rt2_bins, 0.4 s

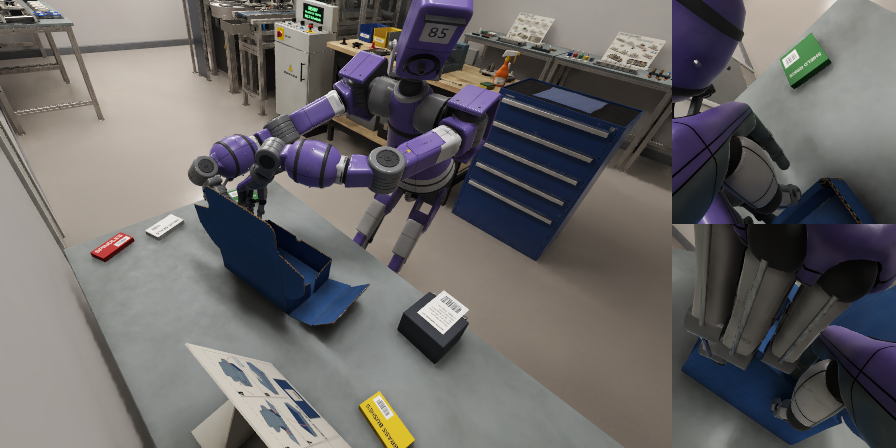R 633 -149 57, 12 22 -97, -6 98 21, 0, tips 16 41 122, 16 60 124, 7 45 62, -10 43 56. L 555 -174 102, 19 23 -95, 1 97 24, 10, tips 15 -29 124, 15 -64 126, 6 -43 74, -10 -40 66. Base. Camera 1041 478 739, -63 -45 -63, -65 76 10

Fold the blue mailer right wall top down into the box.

0 127 130 124 128 128 128 255 127 126 129 128 129 128 128 128 128 128 128 128 129 131 118 128 128 128 228 128 128 128 128 128 128 128 128 128 128 128 128 128 128 128
